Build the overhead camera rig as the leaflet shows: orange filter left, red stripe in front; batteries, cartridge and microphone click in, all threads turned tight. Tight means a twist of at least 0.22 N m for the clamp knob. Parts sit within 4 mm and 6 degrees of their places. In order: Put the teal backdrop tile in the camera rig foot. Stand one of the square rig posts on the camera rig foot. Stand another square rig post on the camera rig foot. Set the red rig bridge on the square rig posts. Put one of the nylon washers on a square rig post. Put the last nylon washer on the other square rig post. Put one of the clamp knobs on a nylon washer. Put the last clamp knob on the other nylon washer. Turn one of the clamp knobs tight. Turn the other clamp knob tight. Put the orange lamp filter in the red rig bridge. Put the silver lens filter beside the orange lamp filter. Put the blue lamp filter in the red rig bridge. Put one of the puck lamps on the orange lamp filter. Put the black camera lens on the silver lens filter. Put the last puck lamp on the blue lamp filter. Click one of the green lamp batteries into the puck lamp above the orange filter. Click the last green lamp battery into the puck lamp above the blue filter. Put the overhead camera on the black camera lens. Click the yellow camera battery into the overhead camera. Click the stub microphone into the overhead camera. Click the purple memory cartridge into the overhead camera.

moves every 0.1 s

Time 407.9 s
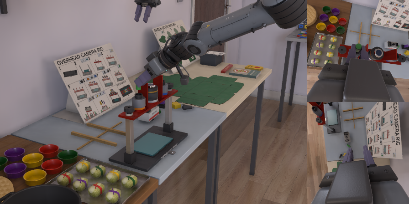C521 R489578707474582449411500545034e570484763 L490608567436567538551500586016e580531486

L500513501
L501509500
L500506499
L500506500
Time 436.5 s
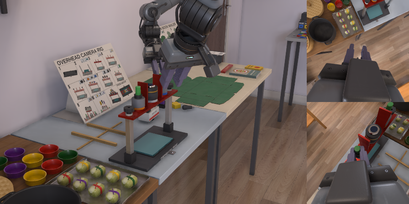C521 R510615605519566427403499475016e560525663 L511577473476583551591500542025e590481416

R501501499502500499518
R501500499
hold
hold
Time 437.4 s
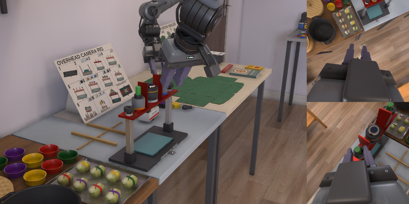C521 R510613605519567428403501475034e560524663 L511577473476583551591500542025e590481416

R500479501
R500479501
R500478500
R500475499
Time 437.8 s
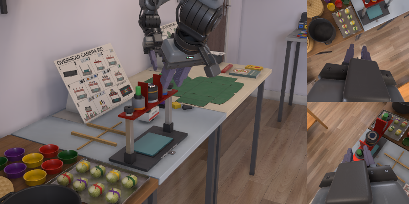C521 R510605605519567428403501475034e562520669 L511577473476583551591500542025e590481416

R500468500
R500461500e506482516
R500457500e506479516
R500458500
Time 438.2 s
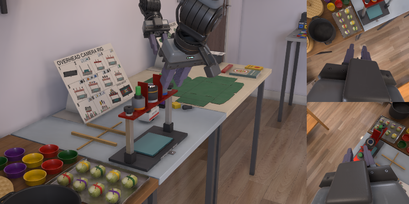C521 R510587605519567428403500475034e565513676 L511577473476583551591500542025e590481416

R500466500
R500474500
R501486500
hold
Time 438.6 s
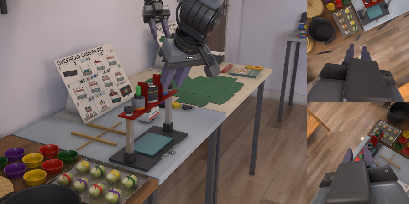C521 R510576605519567428403500475034e566508679 L511577473476583551591500542025e590481416

hold
hold
hold
R500504500e501504501 L500504500e500504500
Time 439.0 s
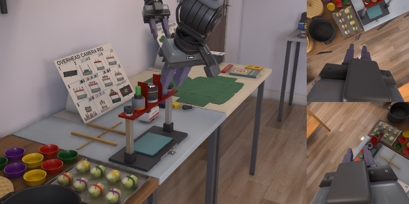C521 R510576605519567428403501475034e566508679 L511577473476583551591500542025e590481416

R500510500e501510501 L500511500e500511500
R500517500e501517500 L501517500e500518500
R500523500e500522500 L500522500e499521500
R500528500e500525499 L500527500e498524500
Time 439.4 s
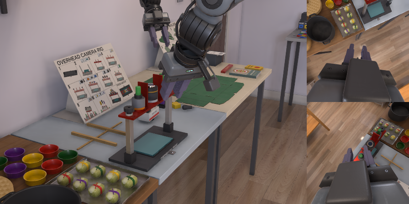C521 R510585605519567428403501475034e566515679 L511586473476583551591500542025e589488416

R500527500e500525499 L500527500e498525500
R500524500e500523500 L500524500e499524500
R500522500e501522501 L500522500e500522500
R500521500e501522501 L500521501e500522500
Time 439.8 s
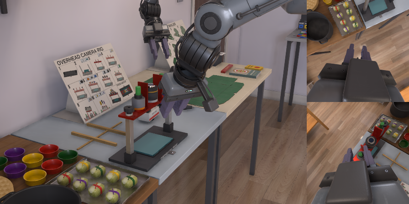C521 R511596605519567428403501475034e566526678 L511597473476583551591500542025e589499416

R500521500e501522500 L500521500e500522500
R499520500e500521500 L500521500e500521500
R499519500e500520501 L500519500e501521500
R500514500e501518502 L500514500e502518500
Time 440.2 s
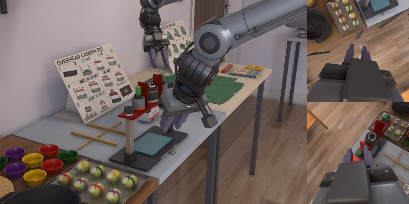C521 R510605605519567428403501475034e566536678 L511606473476583551591500542025e589509416

R500508500 L500507500e502511500
R500502500 Le499503501
hold
hold
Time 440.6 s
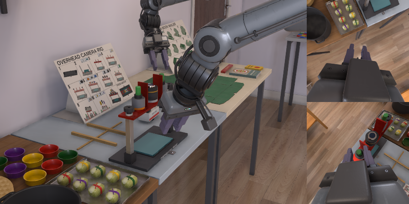C521 R510605605519567428403500475034e566538679 L511607474476583551591500542025e590511416

hold
R499502502500500500540
R497507512501500499540
R494514525504499498540
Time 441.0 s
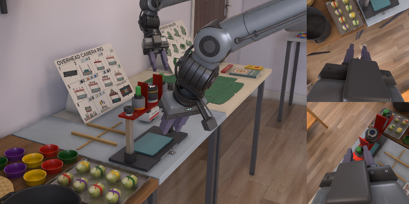C521 R510608609520568429403502474034e565538678 L511607473476583551591500542025e590511416

R490527537511501498540
R486538545518505500540e490490493
R485547548525510502533e495495497
R485552548529515503500e500504499
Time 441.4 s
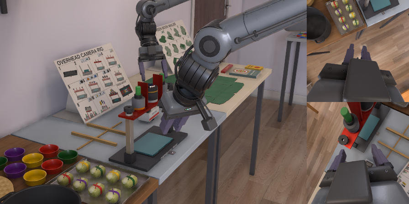C521 R505622626516583446402508483080e562535675 L511607474476583551591500542025e590511416

R487555544530520503500
R488555542529524503500
R490554541525526502500
R492552538522527501500
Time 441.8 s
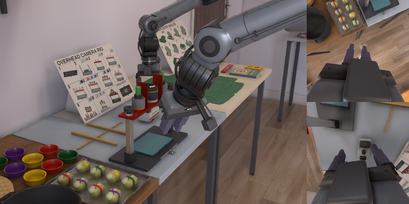C521 R500646646502598482402506520084e561542672 L511607473476583551591500542025e590511416

R493542531517523501500
R495530522511517501500
R498516512506509500500
R500505504502503500500
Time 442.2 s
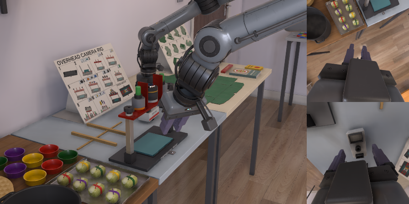C521 R498660656500600500411500545084e559550665 L511607473476583551591500542025e590511416

hold
hold
R500511500
R500521500
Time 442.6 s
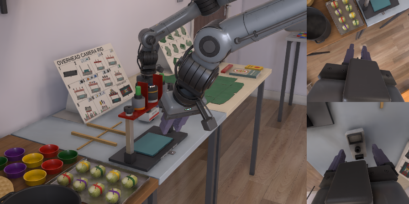C521 R498662656500600500411500546084e559551663 L511607474476583551591500542025e590511416

R500522499
R500519500
R499518500
R500517500
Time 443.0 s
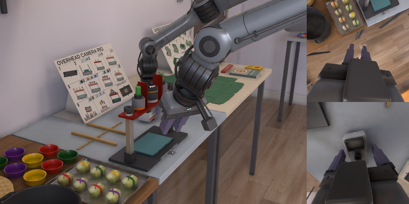C521 R498671656500600500411500546084e558557656 L511607474476583551591500542025e590511416

R500510499
hold
hold
R499499500500500500464
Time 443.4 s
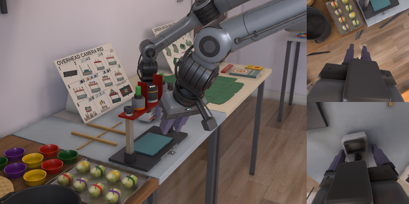C521 R498674656500600500411500546084e557559653 L511607474476583551591500542025e590511416

hold
R500500500
hold
hold
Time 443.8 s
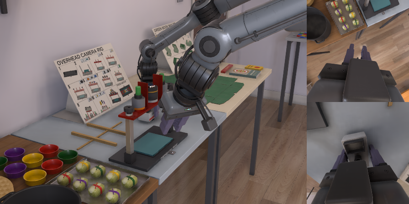C521 R498673656500600500411500546061e557559653 L511607473476583551591500542025e590511416

hold
hold
hold
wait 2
R500489499
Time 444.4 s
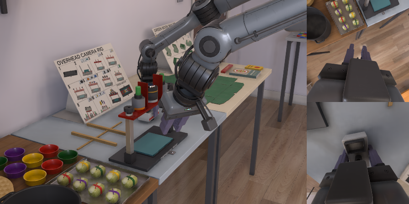C521 R498673656500600500411500546060e557559653 L511607473476583551591500542025e590511416

R499475497
R498461493501500499500
R500452484501500498500
R501447477501500498500
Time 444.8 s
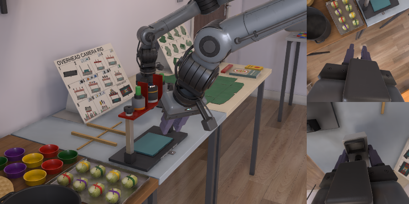C521 R498655651501600501411500546060e558550664 L511607473476583551591500542025e590511416

R501444475501500497500
R501443474500500497500
R500444472500500497500e490468500
R500445471e487457496
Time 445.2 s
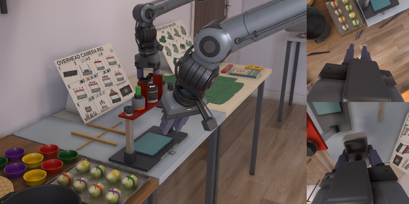C521 R498634641504600502411503545060e556537667 L511607473476583551591500542025e590511416

R500445469500501498500e485451491
R500446468e486448485 Le500500501
R500448466500501498500e488447480
R500450462499502498500e490448475
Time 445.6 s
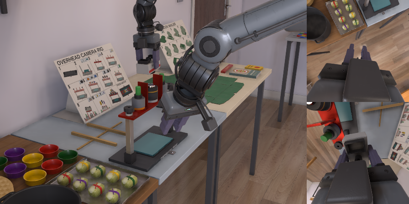C521 R498610626506600502412505546060e551515662 L511607474476583551591500542025e590511416

R499454458498502500500e493451473
R498463452498502501500e494466473
R499474447498502502500e493483473
R501494445498502504500e491499474
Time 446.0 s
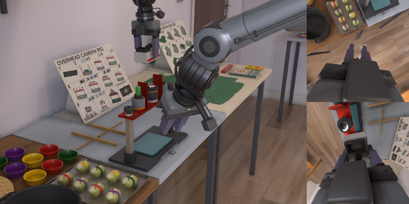C521 R497594602504600499413504550060e547500650 L511607473476583551591500542025e589511416

R503511448499502504500e490509474
R505518460500502503500e491513477
R505516473501501502500e493511480
R504509487501500501500
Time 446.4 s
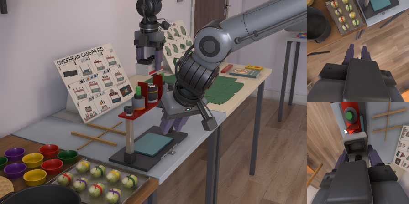C521 R499601587500600500414500551060e543505640 L511607473476583551591500542025e590511416

hold
hold
hold
R500504500
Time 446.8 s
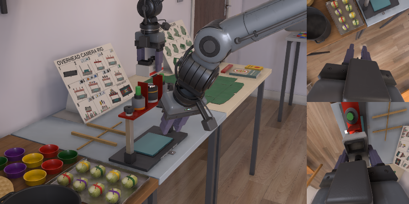C521 R499601586500600500414500551060e543505639 L511607473476583551591500542025e589511416

R501508500500499500500
R501508500
R500506500
R499505500
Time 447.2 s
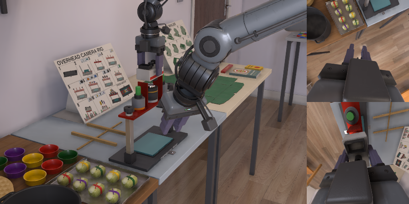C521 R499605586500600500414500551060e543507639 L511607473476583551591500542025e589511416

R500504500
R500502500
hold
hold
hold
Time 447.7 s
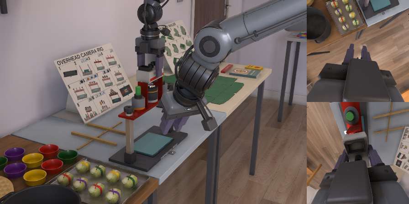C521 R499606586500600500414500551060e543508639 L511607473476583551591500542025e589511416

R500505500
R500511500
R500513501
R499510501
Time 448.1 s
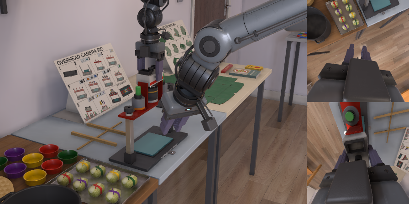C521 R499610586500600500414500550060e542511639 L511607473476583551591500542025e589511416

R500506501
hold
R500501500500500500500
hold
R500499500
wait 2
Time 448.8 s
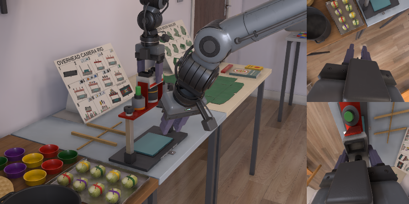C521 R499612586500600500414500550060e542512639 L511607473476583551591500542025e589511416

hold
R500500500500500500516
hold
hold
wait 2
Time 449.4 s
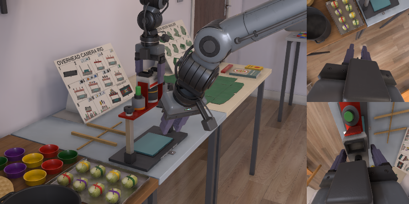C521 R499612586500600500414500550076e542512638 L511607473476583551591500542025e589511416

hold
R500499500
R500491500
R500481501
R500474501
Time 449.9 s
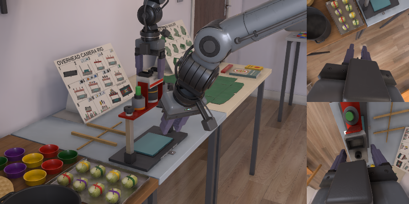C521 R499606587500600500414500550076e542509639 L511607473476583551591500542025e589511416

R500473501500500500482
R504480509500496500500
R509487521501490500500
R515490537502484500500e512484530
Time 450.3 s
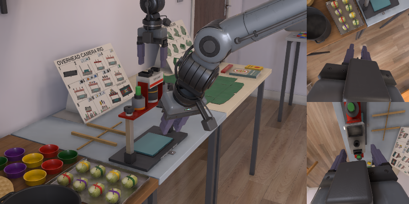C521 R502598593499600501409499541076e545504645 L511607473476583551591500542025e589511416

R519490549503480500500e518481540
R522495556502478500500e523484545
R522502558502477500500
R520513557503479500500
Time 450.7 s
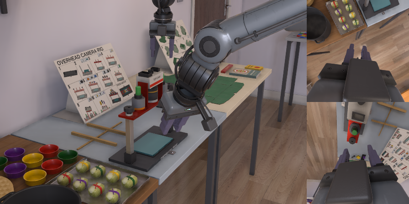C521 R512597618498600504400498508058e555497664 L511607474476583551591500542025e589511416

R517523554503481500500
R514532551504484500500
R512538547504487501500
R511543543505489501500e514533524
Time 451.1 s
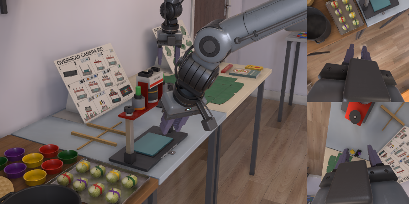C521 R518610637496600508401497487058e564503678 L511607473476583551591500542025e589511416

R510546541506490501500e513540521
R509548540507492502500e514539518
R507548539508493503500e511533512
R508549539509493503500e510533508
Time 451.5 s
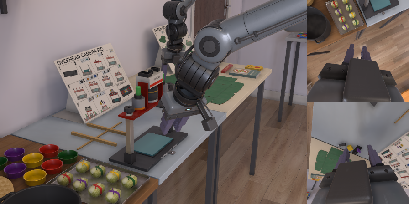C521 R523634657492598519404497472058e569519685 L511607474476583551591500542025e590511416

R508548539510494503500e510533506
R509547539511494504500e512535505
R509546540513494505500e514535505
R510544542514493505500e515534503
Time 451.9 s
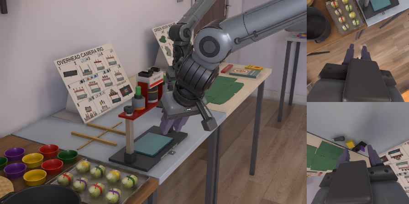C521 R527652673486593533407499464058e575535687 L511607474476583551591500542025e589511416

R510540542515493506500e518531504
R509532536513494506500e514524502
R507523527510495505500e511518501
R502512515506497504500
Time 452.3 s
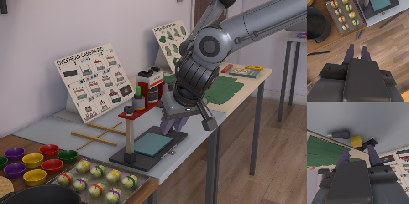C521 R532667690475583550411501455058e581546688 L511607473476583551591500542025e589511416

R501504505
R499500500
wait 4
R500500499
hold
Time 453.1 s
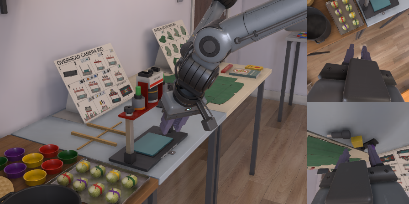C521 R532668690474583550411500454058e581547688 L511607473476583551591500542025e589511416

hold
hold
R500509499
R499518498
R500520497
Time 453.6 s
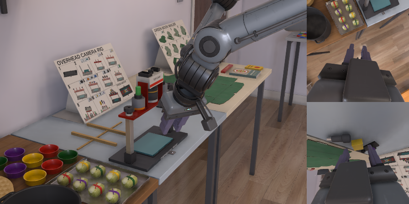C521 R531672690474583550411500455058e580549686 L511607474476583551591500542025e589511416

R500516498
R500509500
hold
hold
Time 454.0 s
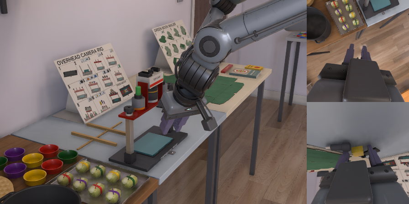C521 R531676689474583550411500455058e579552684 L511607473476583551591500542025e589511416

R500500500499500500464
hold
hold
hold
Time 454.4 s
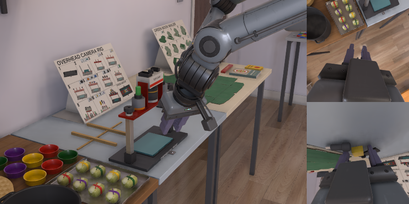C521 R531676689474583549411499454056e579552684 L511607473476583551591500542025e589511416

hold
hold
hold
hold
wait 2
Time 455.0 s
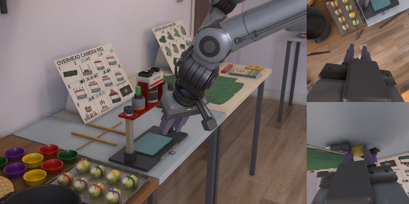C521 R531676689474583549411499455033e579552684 L511607473476583551591500542025e589511416

R499488499
R497475497499501499500
R492463494494504498500
R487455489489507497500
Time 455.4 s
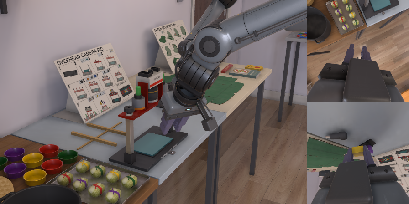C521 R529664687477586545409498458033e582546688 L511607473476583551591500542025e589511416

R484449485485509496500e504470513
R483445483484510496500e503470511
R483444483484510496500e502473508
R484444483484510496500e501474506
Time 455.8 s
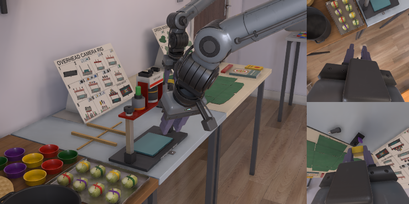C521 R523643681486595528405494471033e584534694 L511607473476583551591500542025e589511416

R483443483484510496500
R482442482483510496500
R483443482483510495500
R482443482484510495500e491476496
